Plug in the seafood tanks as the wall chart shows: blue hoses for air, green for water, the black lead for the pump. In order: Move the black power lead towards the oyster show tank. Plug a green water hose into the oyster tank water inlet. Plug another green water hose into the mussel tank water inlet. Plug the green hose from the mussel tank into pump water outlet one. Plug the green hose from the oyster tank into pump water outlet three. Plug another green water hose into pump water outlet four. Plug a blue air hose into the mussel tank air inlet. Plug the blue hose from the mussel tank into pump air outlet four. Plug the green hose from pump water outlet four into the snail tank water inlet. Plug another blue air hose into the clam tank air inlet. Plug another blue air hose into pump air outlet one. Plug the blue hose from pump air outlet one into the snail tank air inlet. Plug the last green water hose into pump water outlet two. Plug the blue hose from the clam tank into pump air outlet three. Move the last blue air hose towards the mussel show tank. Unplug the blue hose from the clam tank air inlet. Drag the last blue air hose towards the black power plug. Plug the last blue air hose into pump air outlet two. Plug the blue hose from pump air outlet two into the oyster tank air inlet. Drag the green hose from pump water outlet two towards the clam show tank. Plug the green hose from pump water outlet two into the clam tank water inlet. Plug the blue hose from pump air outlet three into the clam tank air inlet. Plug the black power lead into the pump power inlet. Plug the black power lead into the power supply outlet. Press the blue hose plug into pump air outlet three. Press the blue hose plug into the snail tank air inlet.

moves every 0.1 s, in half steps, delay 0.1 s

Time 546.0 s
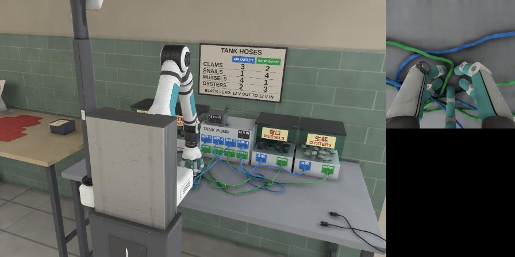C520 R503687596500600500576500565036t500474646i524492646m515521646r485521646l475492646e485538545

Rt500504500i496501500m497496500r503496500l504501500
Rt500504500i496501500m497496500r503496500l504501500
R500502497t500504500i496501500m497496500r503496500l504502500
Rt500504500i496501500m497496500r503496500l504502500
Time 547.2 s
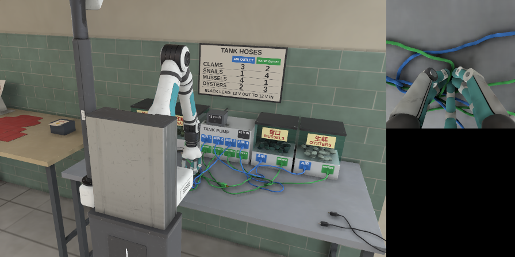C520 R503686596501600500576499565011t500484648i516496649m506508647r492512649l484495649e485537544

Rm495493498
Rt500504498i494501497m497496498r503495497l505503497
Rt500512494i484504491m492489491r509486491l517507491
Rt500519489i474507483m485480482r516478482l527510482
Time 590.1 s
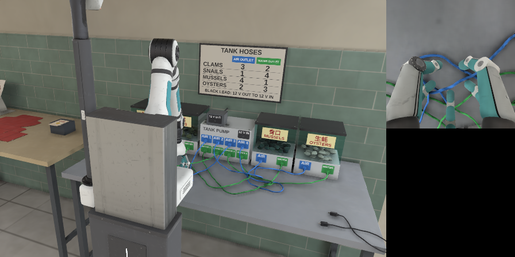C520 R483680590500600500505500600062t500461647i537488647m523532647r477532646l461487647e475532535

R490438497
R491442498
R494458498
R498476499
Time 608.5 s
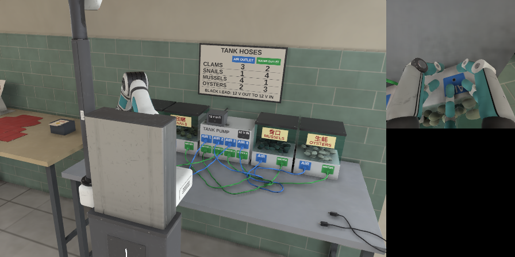C520 R419676682517587546504453588042t500466646i532490647m520527646r487515642l468490647e442568572

R497470487482498506500r486523504
R493458486477498509500r488521504
R491454489477500509500m499500500l501500500
R491460492481500507500
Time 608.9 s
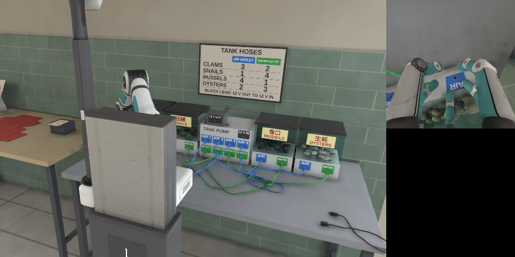C520 R418671678514593535505464593056t500465646i533490647m521528647r476530646l467490647e443566571

R495472496488498505500r497511502
Rr500508501
Rr502505501
Rr503503501
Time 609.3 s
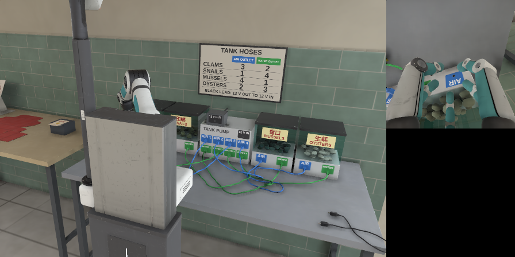C520 R416665677510596527507473596060t500465646i533490647m520528646r472536648l468490647e444566572

Rr504501501
R509500489496500502500r504500500
R519504474493500502500r504498500
R538510448489500504500r503494499
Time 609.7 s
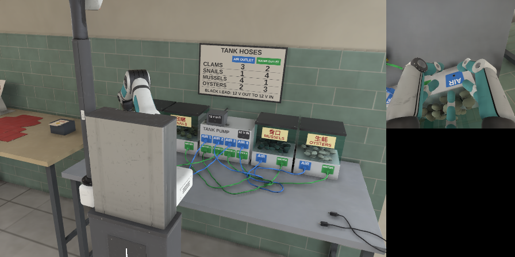C520 R417666676510596526507474596059t500465646i533490647m520528646r476536648l468490647e444566572

R556516424484502507500r503492498
R569522409478502508500
R572524401475504508500r501496499
R570524404477504509500
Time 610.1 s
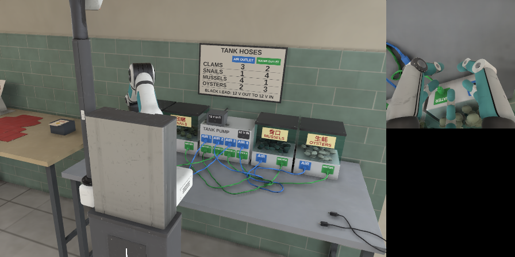C520 R428670662505599514509485599053t500465646i533490647m520528646r480529647l468490647e450557567

R566522412481502507500
R553518430486502504500
R535512451493502502500
R519506471
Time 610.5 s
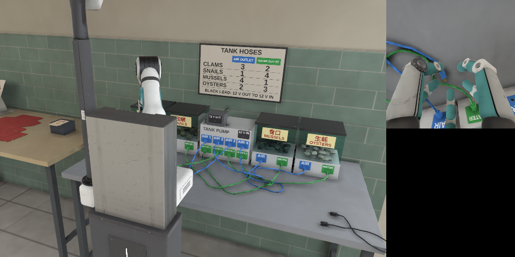C520 R441675643500600501511499599052t500465646i533490647m520528646r480528646l468490647e458550562

R507500488
hold
hold
R501500498500498500500i499500500
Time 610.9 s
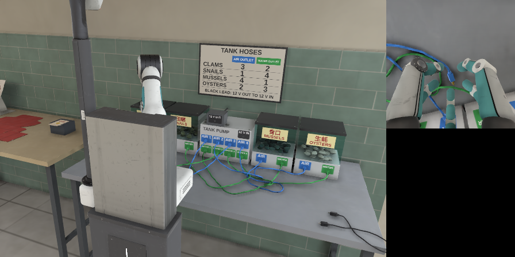C520 R443676639500600500512500599052t500465646i533490647m520528646r480528646l468490647e459549561

R501504498500482500500t500503500i496501500m498497500r502497500l504501500
R502512501500460500500t500504500i495501500m497496500r503496500l505501500
R505520504500436500500t500504500i495501500m497496500l505501500
R505528507500422500500i499500500m499499500r501499500l501500500
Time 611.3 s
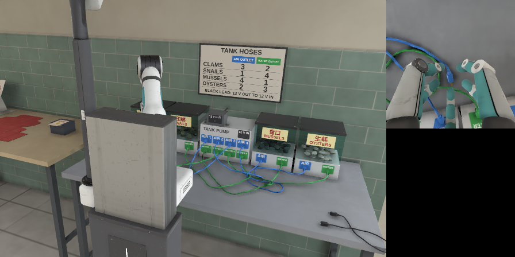C520 R443677640500600500497500600048t500468646i530490647m519526647r482526647l470490647e459550562

R505532504500434500500t500504499i493502498m496495498r504495498l506502498
R502534501502456501500t500501500i499501500m499499500r501499500l501501500
R501528498502478501500t500501500i497501499m499498499r501498499l503501499
R503518497t500506498i492503497m495493497r505493497l509503497
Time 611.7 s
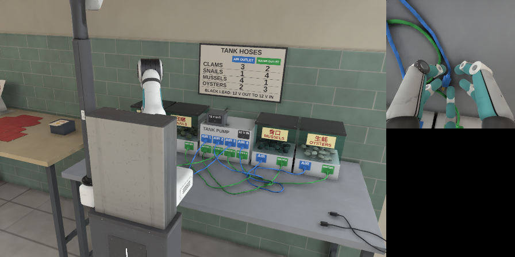C520 R444685641500600500452500587039t500472646i525492646m516522646r484522646l475492646e458554566

R501506498t500502501i498501501m499499501r501499501l502501501
R501502498t500504501i497501501m498497501r502497501l497499501
Rt500505502i496501502m498497502r502496502
Rt500508501i492502501m495493501r504492501
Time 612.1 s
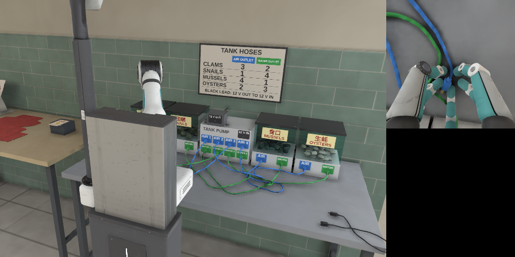C520 R444687641500600500449500586032t500475646i522493646m514519646r487520646l477492646e458555567

Rt500511500i493502500m494491500r506491500
Rt500506500i495502500m497495500r503495500
R501504496t500504499i497501499m498497499r502497499
Rt500508496i489503494m494492495r506491494l511504496
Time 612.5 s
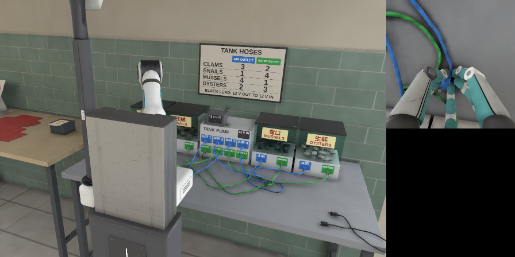C520 R444687641500600500449500586015t500484647i516496647m509512647r491513647l473491646e458555567

Rt500514492i481505488m490486489r511484488l519507491
Rt500517490i476506485m488483486r513480485l523508488
Rt500514491m490487489l517508490
Ri479505487
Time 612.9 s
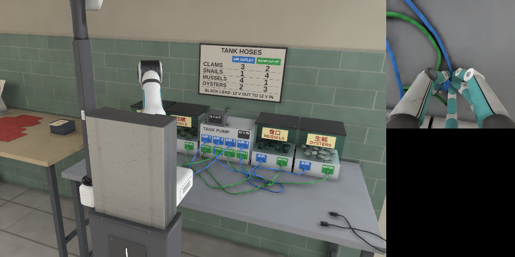C520 R444687641500600500449500586005t500488645i512498645m505506643r496513645l482491643e458555567

Rl511509493
hold
hold
hold
R498498490
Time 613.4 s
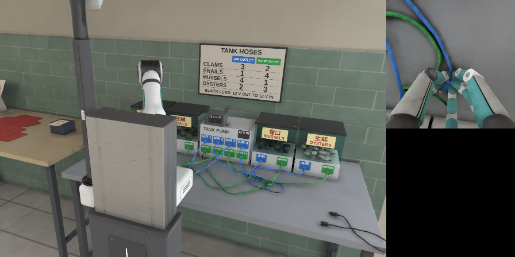C520 R444687641500600500449500586005t500489645i511498645m504506643r495512645l485491642e458555567

R494496485
R491490477
R488482474
R483472483
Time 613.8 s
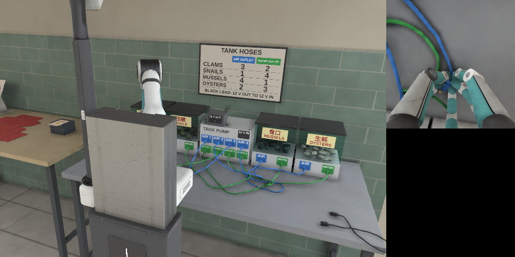C520 R443687639500600500449500586005t500489645i511498645m504506643r495512645l486491642e458554566

R477466496500498500500
R463464519501498498500
R450468541504498498500
R437476557507496498500
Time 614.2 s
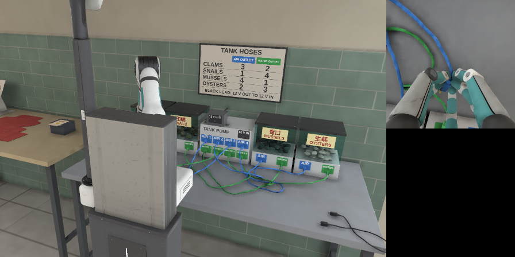C520 R437680638500600500448500586005t500488645i511498645m504506643r495512645l486491642e455551563

R430486564511496496500
R426496566515496494500
R428504567516496493500
R440510565517498496500
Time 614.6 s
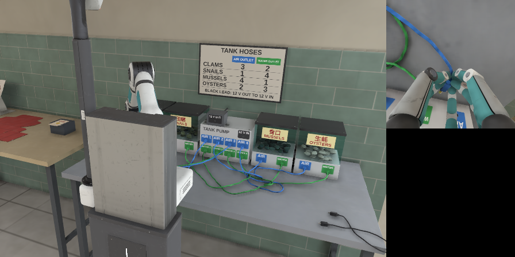C520 R422677653504600508446496584005t500488645i511498645m504506643r495512645l486491642e448558567

R458512559515498497500
R482512553513498497500
R500512544510498498500
R508508530507500498500
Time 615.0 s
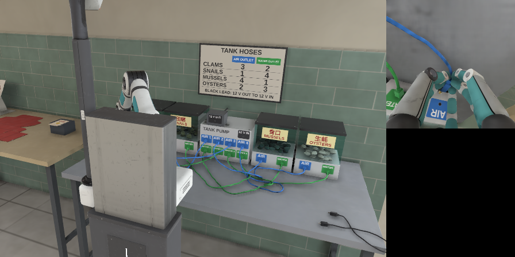C520 R413680667507598517444489582005t500488645i511498645m504506643r496513645l486491642e442568573

R506504518
R505500507
hold
R501496498
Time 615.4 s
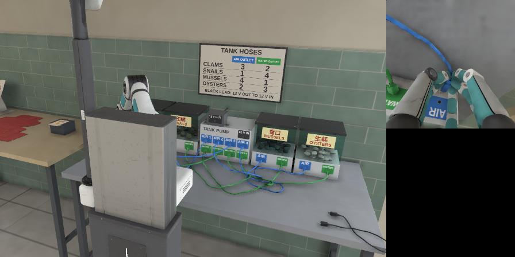C520 R414682672508598520444488582005t500488645i511498645m504506643r496513646l486490642e442572575

hold
hold
R509492518501484496500
R516486534501468493500
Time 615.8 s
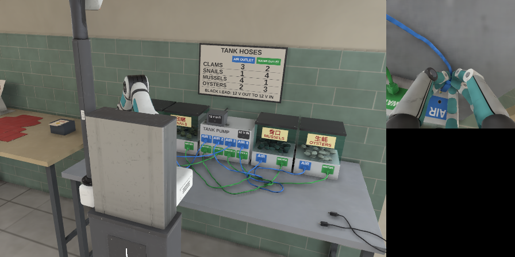C520 R414682672508598520444488582005t500488645i511498645m504506643r496513646l486490642e442572575

R516492531500476494500
R509498521
R505500512
R506500508
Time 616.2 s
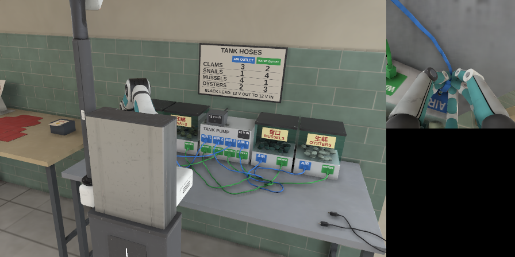C520 R417681679508597521431490572005t500488645i511498645m504506643r496513646l486490642e443577578

R505492507503500500500
R503486503507500498500
R502484501511500496500
R502482501514500496500
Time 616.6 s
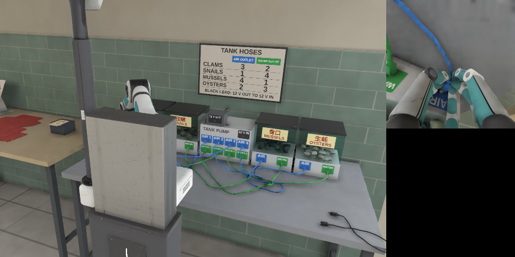C520 R417680680509597523431489572005t500488645i511498645m504506643r496513646l486490642e443577578

R503484503515500494500
R502486504514500496500
R502490504510500498500
hold
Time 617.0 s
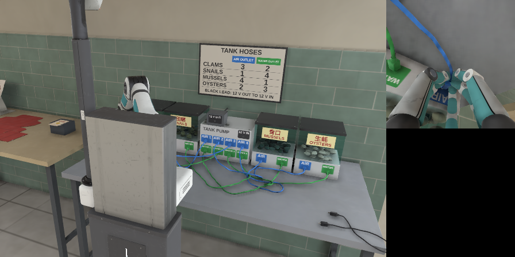C520 R417679680512594531431486571005t500489645i511498645m504505643r496513646l486490643e442573576

hold
hold
R502492504506500500500
R505490504513500497500
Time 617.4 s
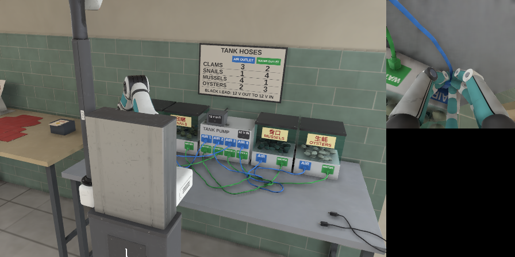C520 R417679680513594532431485571005t500489645i511498645m504505643r496513646l486490643e442573575

R505488504518500494500
R504488508518500494500
R504490514
R507492519507500498500
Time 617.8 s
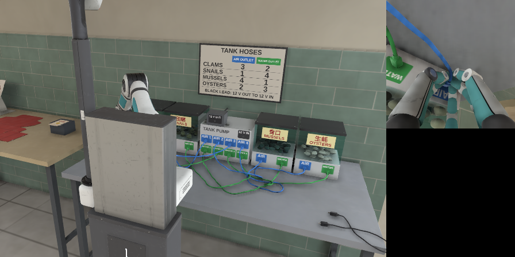C520 R418678681516590541430481569004t500489644i509495645m504505642r497512645l486490642e441570573

R511494525
R512496529
R513496532
R513496532
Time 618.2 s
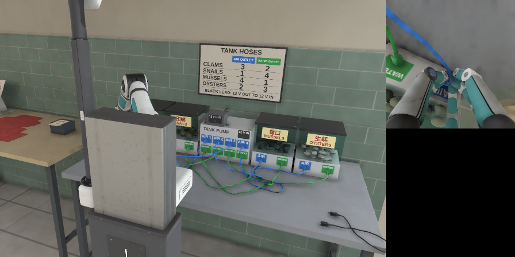C520 R418677681517589542430481569004t500488644i509495645m505504642r497511645l487489642e441571574

hold
hold
R511500530
R511502530
R513504532
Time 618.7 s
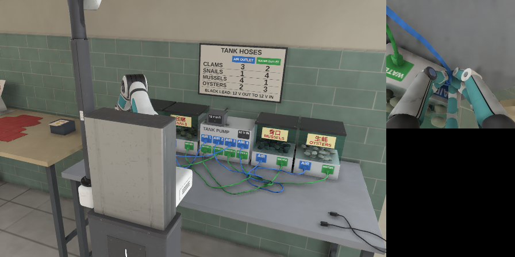C520 R418677681517590541431481570004t500488644i509494645m505503641r498511645l487488642e441572574

R514506530
R513506532
R510504532
hold
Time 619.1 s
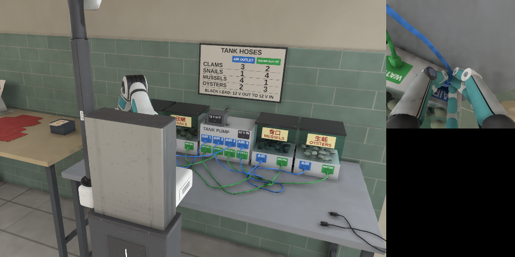C520 R418679682517589541431481570004t500487645i510494645m506503642r498511644l487488642e441573575

R510494522
hold
hold
R505494507t500512493i483509488m491492492r507485489l509507494
